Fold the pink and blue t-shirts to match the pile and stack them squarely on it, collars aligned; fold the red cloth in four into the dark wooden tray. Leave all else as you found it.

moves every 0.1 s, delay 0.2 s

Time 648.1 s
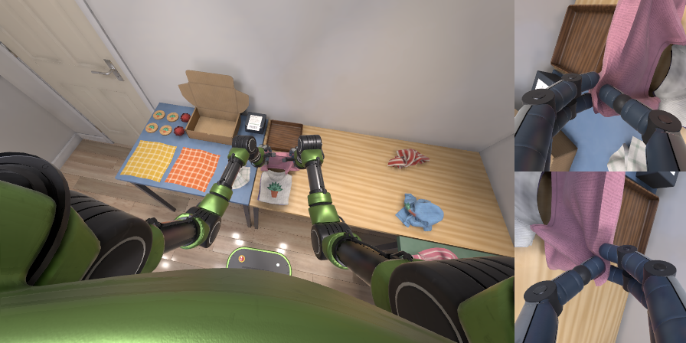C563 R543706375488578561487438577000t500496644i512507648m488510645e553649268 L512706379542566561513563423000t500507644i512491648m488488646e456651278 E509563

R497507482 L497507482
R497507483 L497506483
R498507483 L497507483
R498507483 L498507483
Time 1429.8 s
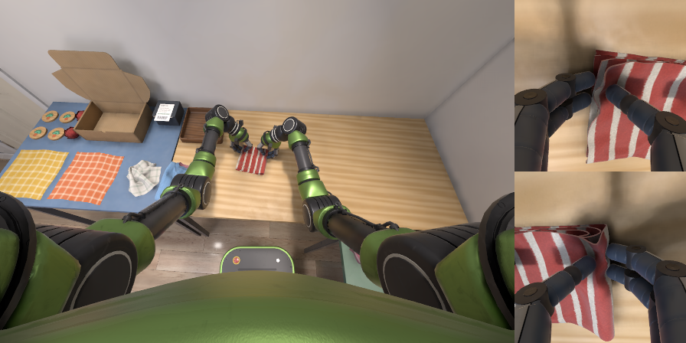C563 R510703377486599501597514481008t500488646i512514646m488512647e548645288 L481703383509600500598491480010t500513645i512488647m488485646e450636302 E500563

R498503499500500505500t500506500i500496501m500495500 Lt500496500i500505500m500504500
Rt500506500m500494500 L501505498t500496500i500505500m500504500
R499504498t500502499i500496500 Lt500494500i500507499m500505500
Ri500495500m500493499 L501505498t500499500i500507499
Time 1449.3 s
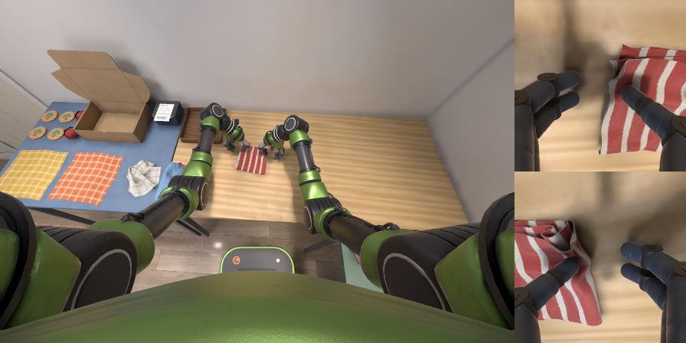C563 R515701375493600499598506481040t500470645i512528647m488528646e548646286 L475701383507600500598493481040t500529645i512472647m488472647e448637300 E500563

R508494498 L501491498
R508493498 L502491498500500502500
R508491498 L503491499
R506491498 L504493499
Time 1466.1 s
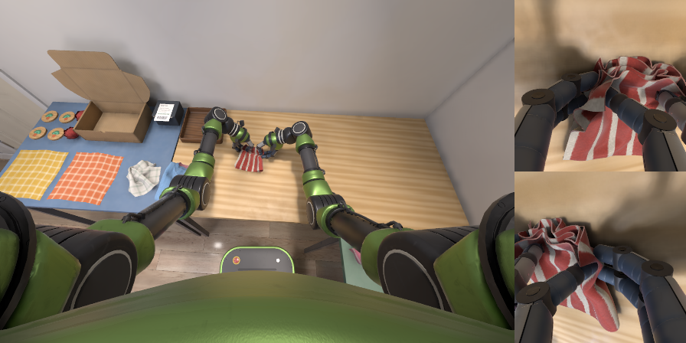C563 R506703377461592499590538481000t500490645i512502645m488503646e551644288 L485702383521598500596480481001t500504645i512491648m488482643e449637301 E500563

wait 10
R500497500500500499500 L498502498499500499500
R500494500500501497500 L497499497499501497500
R500490500500502495500 L496495497499501494500
R500486500500502494500 L495491497500502493500
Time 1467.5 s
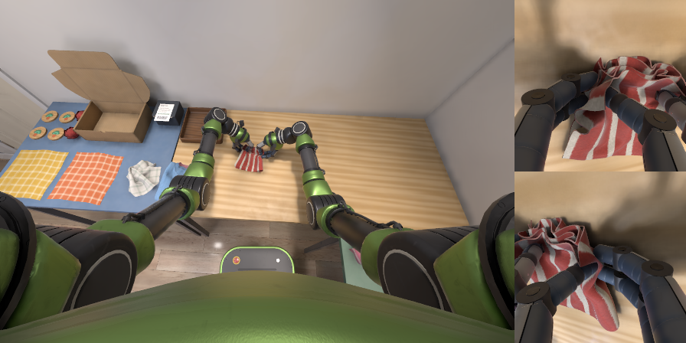C563 R506702377461592499591538481000t500490645i512502645m488503646e551644288 L485702383522598500596479481000t500504645i512491648m488483643e449637300 E500563

R499484499501502494500 L494487497501502493500i500531484
R499482499 L495485497502501493500
R500483498503501498500 L496484497502500495500m500510497
R501482497503500500500 L497483497503500496500
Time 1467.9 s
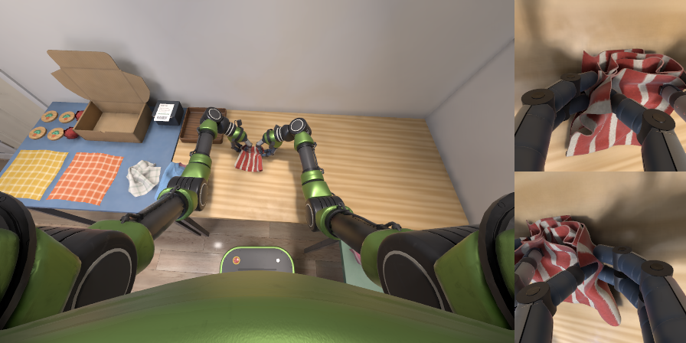C563 R506699376467594500592532479000t500490645i512502645m488503646e550645287 L484699381529596500594472479000t500503644i512490649m488484643e447637300 E500563

R501483496504500501500 L497483496504500498500
R501483495504499502500 L498483496504500498500m500510496
R501485496504499502500 L498484496t500472481
R501488496 L498487496502500499500
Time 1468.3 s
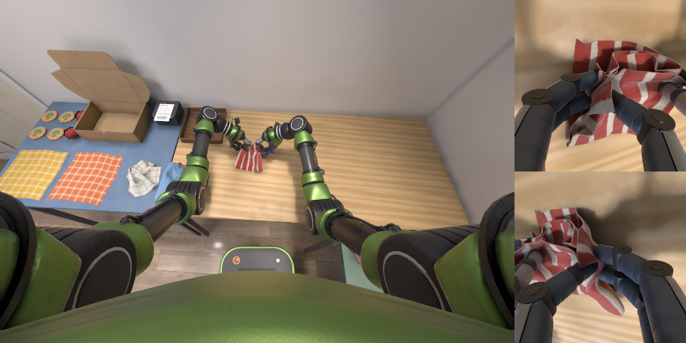C563 R506693376467594503592533480000t500490645i512502645m488503646e550646285 L483694381533594503592468478000t500503644i512490649m488485643e446639297 E500563

R501492497
R501496498501500500500
L499498499501499500500
hold
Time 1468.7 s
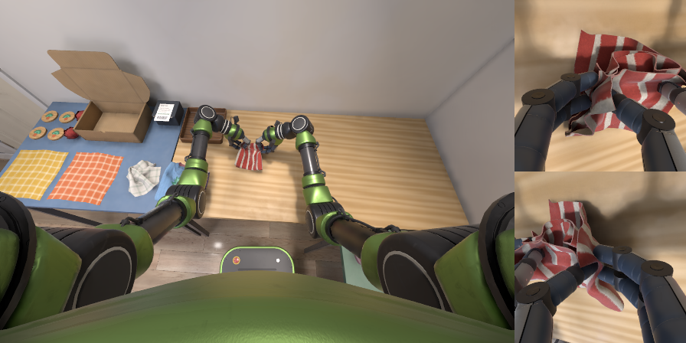C563 R506690375466594506592535482000t500490645i512502645m488503646e550647283 L483691380534594505592468477000t500503644i512490649m488485643e445641294 E500563

hold
L499499499500500500500
hold
hold
hold
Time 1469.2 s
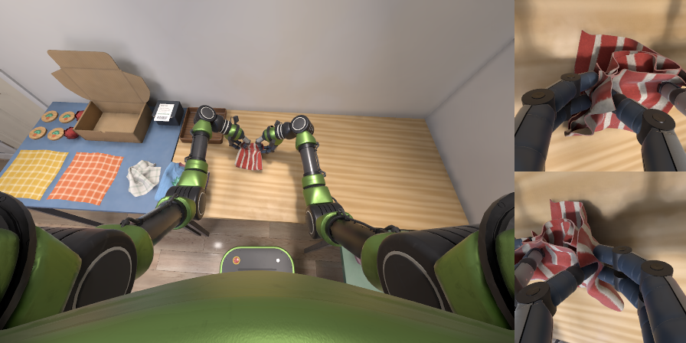C563 R506690375466594506592534482000t500490645i512502645m488503646e550647282 L483691380534594506592468477000t500503644i512490649m488485643e445641294 E500563

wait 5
R501502500499500500500 L499501501
R501505500 L500503502499500501500
R501509501497500499500 L500507503498500502500
R502512502497500498500 L500510503497500503500
R502514502496501498500 L500512504496500503500
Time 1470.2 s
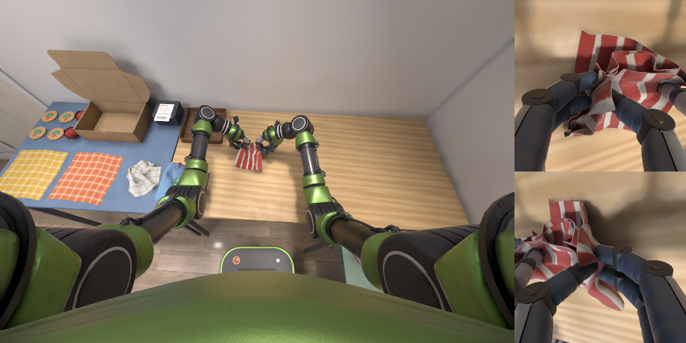C563 R506690375466594506592534482000t500490645i512502645m488503646e550647283 L483691380534594505592468477000t500503644i512490649m488485643e445641294 E500563

R502515502496501498500 L500513504496500503500
R502516502497500497500 L499514503497499503500
R502516502498499496500 L499514503498498504500
R502514501499498496500 L499513502
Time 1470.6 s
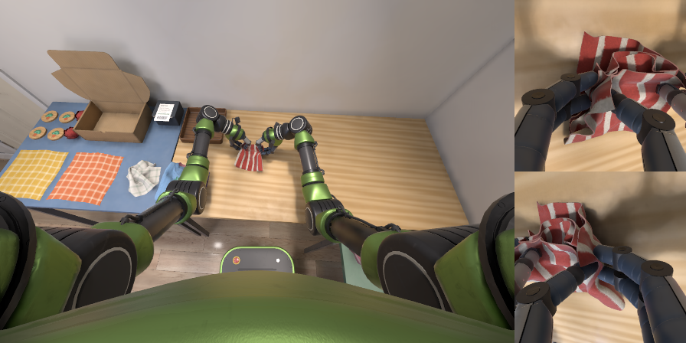C563 R506695376468595502593532480000t500490645i512502645m488503646e550646285 L484695381532595501593469479000t500503644i512490649m488485643e446638298 E500563

R501510501 L499510501500499503500
R501506500500499498500 L499506501500499502500
hold
hold
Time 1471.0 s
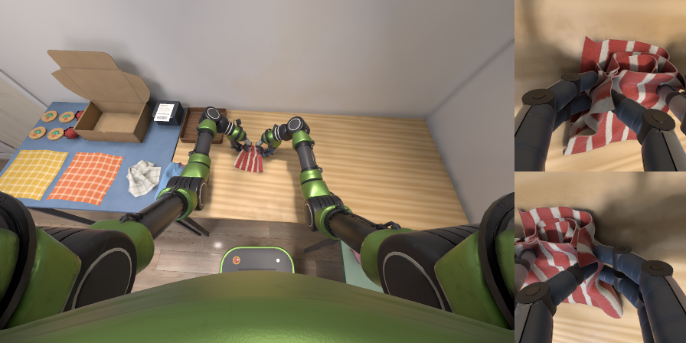C563 R506699377471596500594528480000t500490645i512502645m488502646e549645287 L484699382529596500594471480000t500503644i512490649m488485643e447637300 E500563

hold
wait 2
R503500499501500498500 L497498500501500503500t500472482
R505500498501500497500t500521488i500490493m500487492 L495498500501500504500t500482489i500522489m500504499
R506500498501500496500t500499497i500510499m500508498 L494499500501500505500t500506498i500500496m500494502
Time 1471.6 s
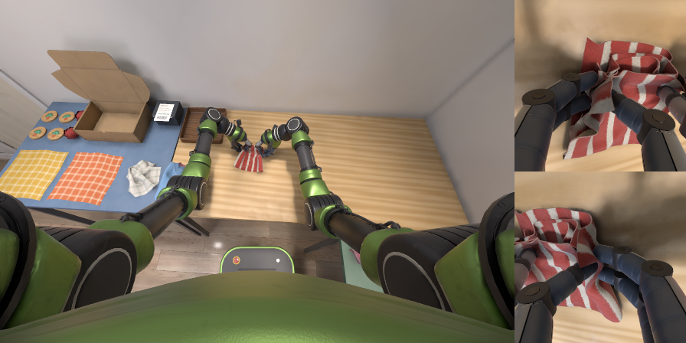C563 R506700377472596500594527481000t500490645i512502645m488503646e549645288 L484700382528596500594472481000t500503644i512490649m488485643e447637300 E500563

R507500498500500495500t500482500i500526501m500525500 L493499500500500505500t500525501i500483498m500486503
R507500498500500495500t500479501i500529502m500528501 L493499501500500505500t500527501i500477499m500484503
R505499498500500495500t500480502m500523502 L494499501500500505500t500524501i500478500m500489502
R504499498500500496500t500491501i500510501m500511501 L495499500500500505500t500510500i500490500
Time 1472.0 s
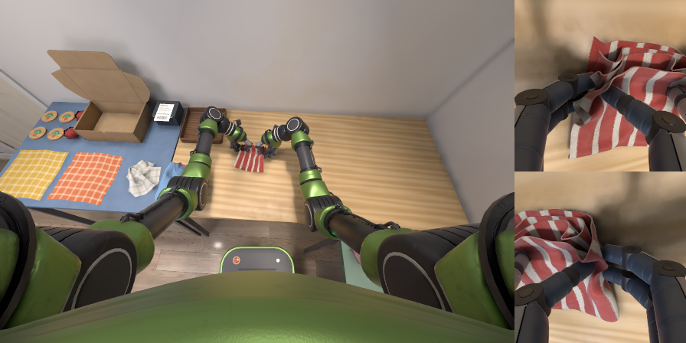C563 R508701377476597500595523481016t500482644i512515645m488515645e549645287 L482700382524597500595477481018t500516645i512485646m488477645e447637300 E500563

R504499498500500496500t500498500m500503500 L496499500500500505500m500499500
R505499498500500496500 L496499499500500505500t500499500
R505499498500500495500i500499500 L496499500500500505500
R505499498500500495500 L496499500501500504500
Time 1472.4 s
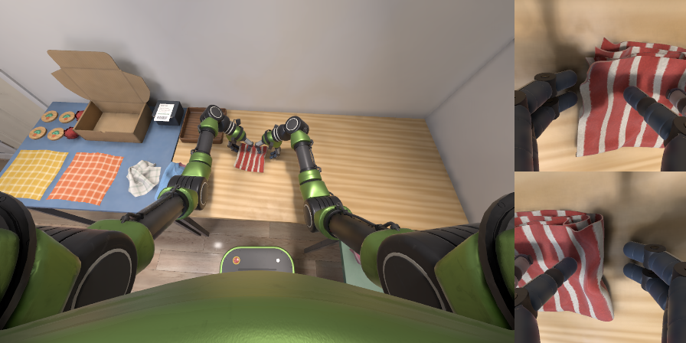C563 R509701376481598500596519481045t500468646i512531647m488530647e549645287 L480700383518598500596482481045t500532645i512470647m488470647e448637300 E500563

R504499499500500495500 L496499500501500504500
R504499499500500496500 L495499500500500504500
R504499499500500496500 L495499499500500505500
R504498498500500496500 L495498500500500504500
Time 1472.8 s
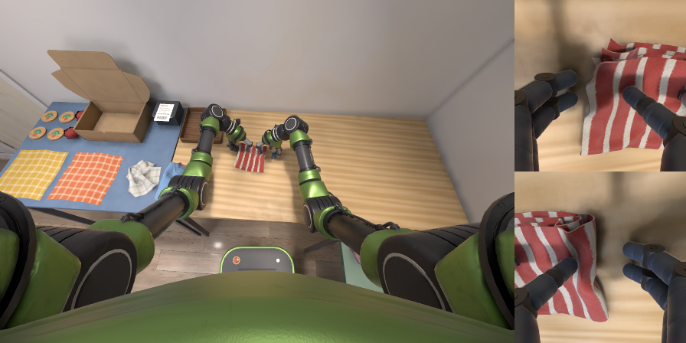C563 R511701376486599500597514481044t500469645i512530647m488530647e548645287 L479700383514599501597487481044t500531645i512470647m488470647e448637300 E500563

R505498498500500496500 L496498499500500504500
R506496497500500496500 L494496500500500504500
R508495497500500497500 L493494501500500504500
R509493497 L491492501
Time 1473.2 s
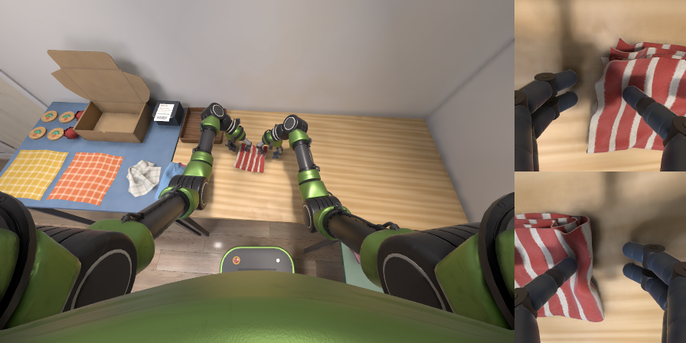C563 R513700376491600500598509481044t500469645i512530647m488530647e548645286 L477700383509600500598491481044t500531645i512470647m488470647e448637300 E500563

R510491497 L490491501
R510490497500500499500 L490489500
R510488497 L490488500
R510486497 L490486500
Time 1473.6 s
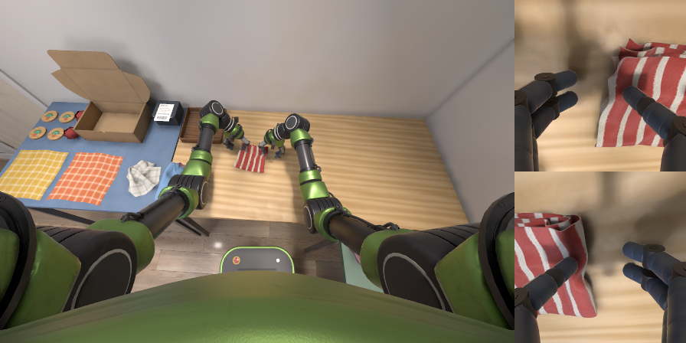C563 R515698375493600500598507481044t500469645i512530647m488530647e549645286 L474698384506600500598494481044t500531645i512470647m488470647e448636301 E500563

R510486497 L491486500
R507489498 L493489500
hold
hold
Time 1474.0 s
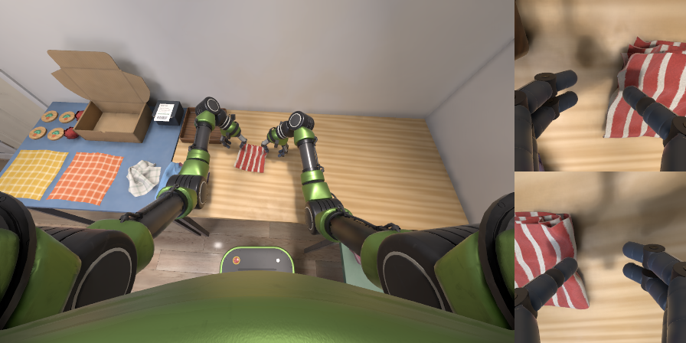C563 R519694375493600500598507481044t500469645i512530647m488530647e550646285 L471694384506600500598494481044t500531645i512470647m488470647e447636301 E500563

hold
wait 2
R497499495 L501499495
R494498490 L501499490
R490498484 L502499483
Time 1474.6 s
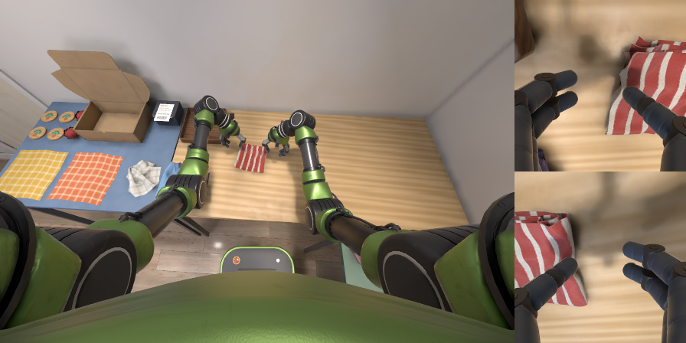C563 R519693375493600500598507481044t500469645i512530647m488530647e550646285 L471693384506600500598494481044t500531645i512470647m488470647e446636301 E500563

R487498479 L502499478500500501500
R485498477500500499500 L502499475
R485498476 L503499474
R486499478 L503499475500500501500
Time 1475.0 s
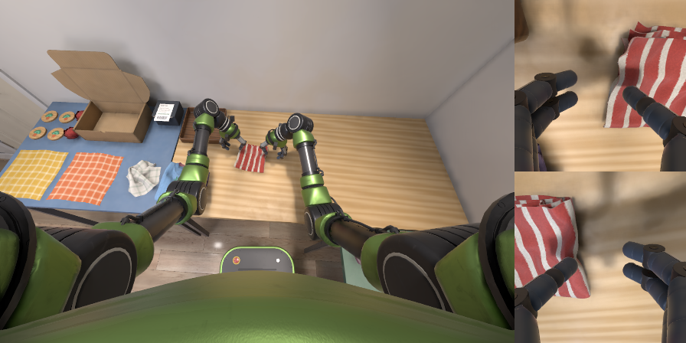C563 R516693370493600500598507481044t500469645i512530647m488530647e549647282 L471693379506600500598494481044t500531645i512470647m488470647e446639297 E500563

R487499479 L503499475
R488500480 L503499476500500502500
R488500481500500499500 L503501477
R489504482 L503505477
